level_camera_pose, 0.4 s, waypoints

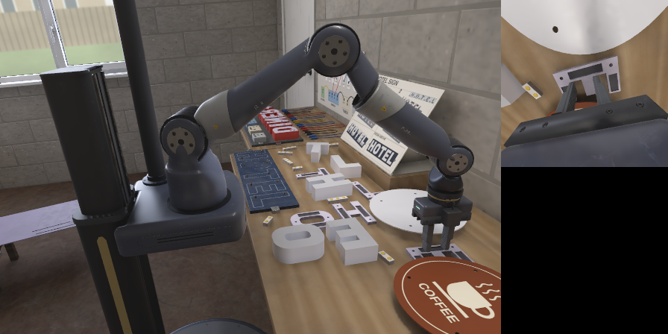R 405 504 664, 0 100 -1, 100 0 8, 34. Base. Camera 540, -3 38 92, 100 7 0
R601626416500600499600500508034 B500500500

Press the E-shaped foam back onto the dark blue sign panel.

R602632414500600500600500507034
